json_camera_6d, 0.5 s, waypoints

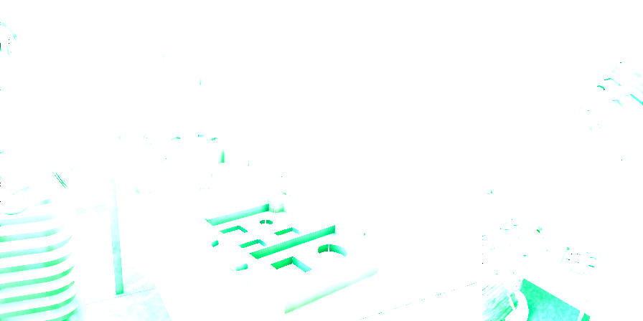R -119 57 1177, 3 64 77, 100 5 -8, 29, tips 15 17 124, 15 77 125, 6 43 74, -10 40 66, -21 39 59. Base. Camera 495, 2 -95 -31
{"arm": {"position": [-0.119, 0.057, 1.177], "rotation": [0.091, -0.765, 0.638, 0.995, 0.050, -0.083], "gripper": 0.029, "thumb": [0.015, 0.017, 0.124], "index": [0.015, 0.077, 0.125], "middle": [0.006, 0.043, 0.074], "ring": [-0.010, 0.040, 0.066], "little": [-0.021, 0.039, 0.059]}, "base": [0.000, 0.000, 0.000]}

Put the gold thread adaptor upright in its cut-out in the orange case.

{"arm": {"position": [-0.115, 0.094, 1.225], "rotation": [0.091, -0.764, 0.638, 0.995, 0.050, -0.082], "gripper": 0.029, "thumb": [0.015, 0.017, 0.124], "index": [0.015, 0.077, 0.125], "middle": [0.007, 0.044, 0.075], "ring": [-0.010, 0.040, 0.066], "little": [-0.021, 0.039, 0.059]}, "base": [0.000, 0.000, 0.000]}
